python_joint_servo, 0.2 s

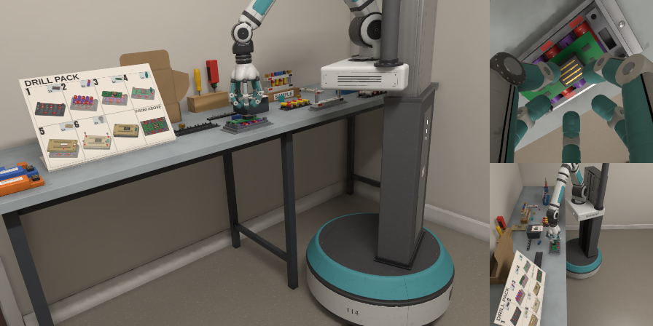R joints -41 23 116 -1 40 -116, 416 308 909, 1 -1 -100, -92 38 -1, 42, tips 0 -29 147, 28 -9 146, 17 23 147, -17 23 147, -28 -9 147. Torso joints 668. Base. Camera -370 1470 1183, 54 -77 -34, -83 -55 -8
arm.servo_j([-0.715, 0.408, 2.025, -0.011, 0.706, -2.027])
arm.gripper.move(0.042)
arm.move_thumb(0.000, -0.029, 0.147)
arm.move_index(0.028, -0.009, 0.146)
arm.move_middle(0.017, 0.023, 0.147)
arm.move_ring(-0.017, 0.023, 0.147)
arm.move_little(-0.028, -0.009, 0.147)
torso.move(0.668)
base.move(0.000, 0.000, 0.000)

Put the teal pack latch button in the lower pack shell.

arm.servo_j([-0.667, 0.358, 2.063, -0.010, 0.719, -2.076])
arm.move_thumb(0.000, -0.030, 0.147)
arm.move_middle(0.017, 0.023, 0.146)
arm.move_ring(-0.017, 0.023, 0.146)
